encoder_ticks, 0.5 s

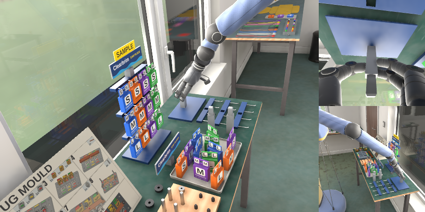R joints 79 44 -122 70 -21 -3 19, 974 -439 76, 48 13 -87, -21 98 4, 20, tips 0 -24 158, 15 19 160, -15 19 160. Torso joints 916. Base. Camera 325 494 692, 57 -65 -50, -80 -59 -13
2947,2544,662,2841,1806,2014,2269,20,0,-24,158,15,19,160,-15,19,160,916,0,0,2048

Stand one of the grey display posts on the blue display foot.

2948,2545,662,2844,1807,2012,2269,23,0,-26,158,15,21,160,-15,21,160,916,0,0,2048
